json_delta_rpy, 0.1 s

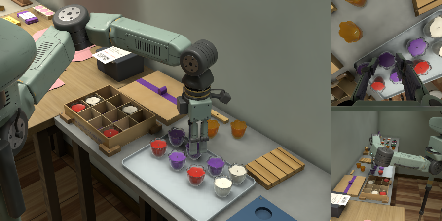R 574 -322 58, 0 0 -100, -75 -66 0, 45. Base. Camera -364 -751 877, 72 39 -58, 48 -88 0

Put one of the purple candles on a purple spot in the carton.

{"arm": {"position": {"x": -0.1, "y": 1.1, "z": 12.1}, "grip": 0.36}}
